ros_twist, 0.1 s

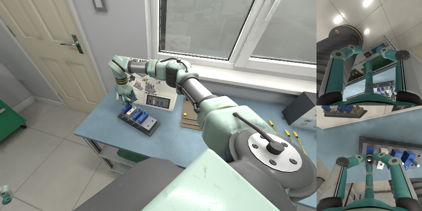R 624 -229 876, 3 -1 -100, -100 6 -3, 17, tips 0 -17 147, 16 8 147, -13 8 147. L 391 291 959, 0 1 -100, 86 51 0, 41, tips 0 28 146, 25 -14 147, -25 -15 147. Base. Head -38 46. Camera 90 -49 1394, 55 -43 -72, -61 -79 0

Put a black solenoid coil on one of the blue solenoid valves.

right_twist: {linear: {x: -0.001, y: 0.001, z: -0.024}, angular: {x: 0.00, y: 0.00, z: 0.00}}
right_gripper: {position: 0.003}
right_thumb: {thumb_x: 0.000, thumb_y: 0.000, thumb_z: 0.000}
right_index: {index_x: 0.000, index_y: 0.000, index_z: 0.000}
right_middle: {middle_x: 0.000, middle_y: 0.000, middle_z: 0.000}
left_twist: {linear: {x: 0.000, y: 0.000, z: 0.000}, angular: {x: 0.00, y: 0.00, z: 0.00}}
left_gripper: {position: 0.042}
left_thumb: {thumb_x: 0.000, thumb_y: 0.000, thumb_z: 0.000}
left_index: {index_x: 0.000, index_y: 0.000, index_z: 0.000}
left_middle: {middle_x: 0.000, middle_y: 0.000, middle_z: 0.000}
cmd_vel: {linear: {x: 0.000, y: 0.000}, angular: {z: 0.00}}
head: {pan: 0.00, tilt: 0.00}
